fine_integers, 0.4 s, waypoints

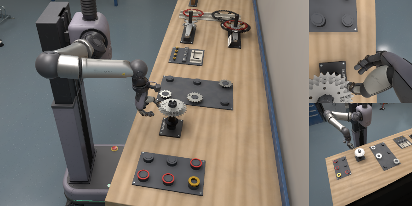R 334 -352 131, 64 33 -69, -62 -31 -72, 28, tips 13 19 105, 20 60 106, 6 60 105, -8 34 55. Base. Camera 342 -1313 916, -1 79 -62, 100 1 0
33370,-35156,13059,-20467,12560,-5331,2849,1252,1886,10469,2036,5970,10562,561,6019,10550,-839,3368,5510,0,0,0

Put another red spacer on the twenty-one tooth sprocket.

31211,-36073,14119,-20458,12546,-5307,2867,1245,1899,10469,2035,5990,10565,557,6012,10553,-842,3368,5521,61,16,0
